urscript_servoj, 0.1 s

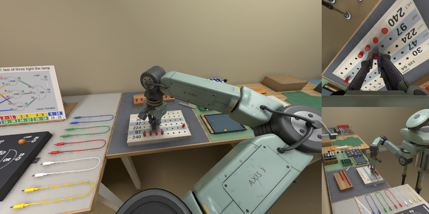R joints 74 109 -71 126 -64 93 -78, 576 -36 62, 1 0 -100, 72 70 0, 9. Torso joints 522. Base. Head -8 40. Camera 239 -12 462, 76 -11 -64, -14 -99 0
servoj([1.2977, 1.9005, -1.2324, 2.2017, -1.1107, 1.6305, -1.3667])
rq_move(235)
set_torso([0.522])
set_base([0.000, 0.000, 0.0000])
set_head([-0.1421, 0.6937])

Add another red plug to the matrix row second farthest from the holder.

servoj([1.2943, 1.8838, -1.2703, 2.2219, -1.1436, 1.6085, -1.3587])
rq_move(254)
set_torso([0.521])
